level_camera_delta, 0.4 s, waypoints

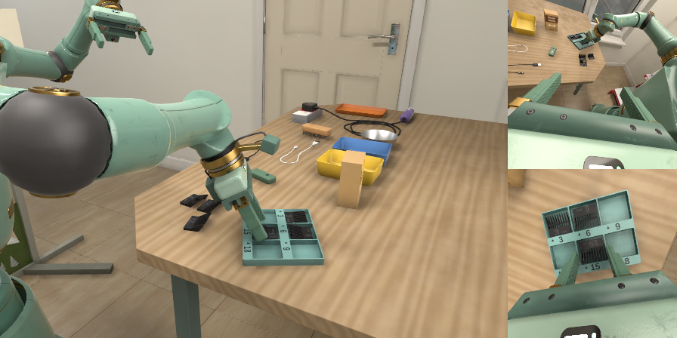R 11 354 589, 43 90 2, 3 0 -100, 51. L -307 93 976, 46 51 -73, -76 -20 -62, 110. Camera 383, 0 39 92, 100 -1 0

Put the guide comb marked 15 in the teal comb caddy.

R485441496500500500539 L500500500
